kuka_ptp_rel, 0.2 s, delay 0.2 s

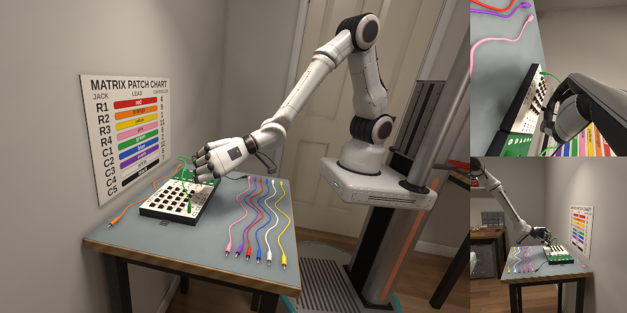R joints -22 26 122 17 -36 -61, 706 208 87, 73 -34 -59, 44 90 2, 0, tips 26 54 154, 26 78 156, 9 65 89, -15 61 79, -31 60 72. Torso joints 516. Base. Camera 587 861 413, 0 -94 -34, -100 -3 9

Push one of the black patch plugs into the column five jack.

PTP_REL {A1 0.47, A2 1.58, A3 -0.11, A4 -2.87, A5 -2.15, A6 -0.55}
SET_thumb({thumb_x 0.8, thumb_y 1.7, thumb_z -1.2})
